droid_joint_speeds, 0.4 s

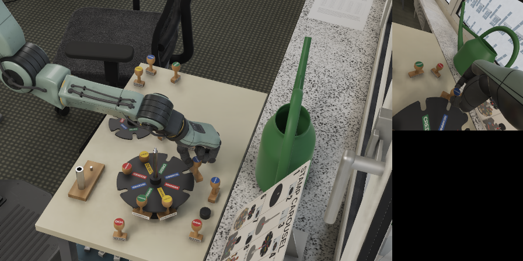R joints -7 24 70 27 -67 -48, 679 177 834, 0 1 -100, 64 77 0, 10, tips 20 35 148, 21 76 150, 8 54 77, -13 52 68. Torso joints 724. Camera 1156 -827 2032, -31 64 -70, 88 47 4

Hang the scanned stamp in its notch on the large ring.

[0.01, 0.01, -0.01, 0.01, 0.00, -0.01, 1.00, -0.002, -0.013, 0.002, -0.003, 0.013, 0.003, 0.000, -0.001, 0.009, 0.000, -0.006, 0.008, 0.000]
